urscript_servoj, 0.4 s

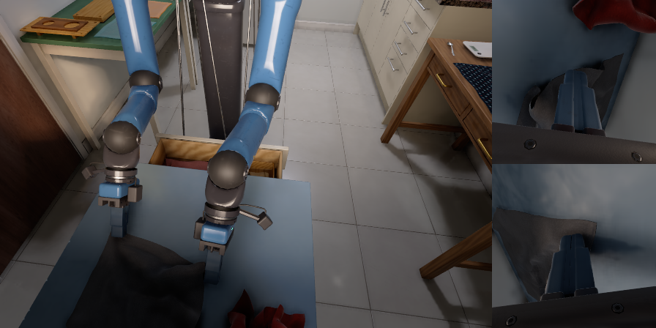R joints -13 11 97 -9 -66 -77, 640 -118 136, 68 0 -73, -73 -1 -68, 0. L joints -9 25 82 -3 -65 -86, 725 125 167, 67 -6 -74, 74 -6 67, 0. Torso joints 604. Base. Camera 892 199 727, -65 -5 -76, -11 99 3
servoj([-0.2310, 0.1942, 1.6846, -0.1658, -1.1500, -1.3373]) # right
rq_move(255) # right
servoj([-0.1547, 0.4386, 1.4300, -0.0501, -1.1340, -1.4972]) # left
rq_move(255) # left
set_torso([0.604])
set_base([0.000, 0.000, 0.0000])

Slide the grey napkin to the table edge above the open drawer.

servoj([-0.2042, 0.1450, 1.7412, -0.1472, -1.1653, -1.3655]) # right
rq_move(242) # right
servoj([-0.1547, 0.4406, 1.4260, -0.0504, -1.1329, -1.4970]) # left
set_base([0.000, 0.000, 0.0004])
